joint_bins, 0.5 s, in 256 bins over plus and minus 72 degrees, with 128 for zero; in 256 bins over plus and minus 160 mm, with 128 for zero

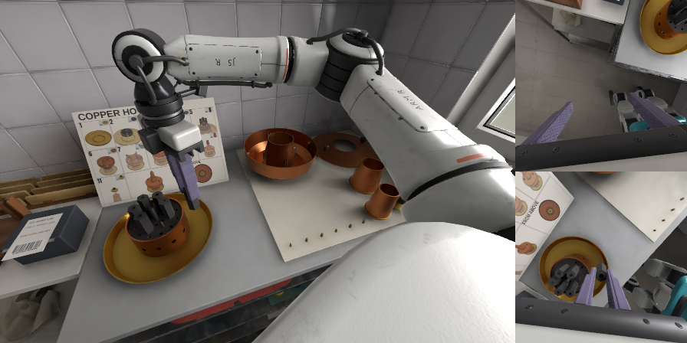R joints 107 31 -95 92 -75 95 -38, 470 -134 1056, -2 -1 -100, -99 -15 2, 23. L joints -12 125 34 121 -52 87 -136, 331 290 1129, 0 0 -100, 0 -100 0, 128. Torso joints 388. Base. Head -40 40. Camera 136 -54 1367, 59 -49 -64, -64 -77 0

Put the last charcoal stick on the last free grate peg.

124 100 128 93 126 129 120 0 128 128 128 128 128 128 128 255 128 128 128 128 128 128
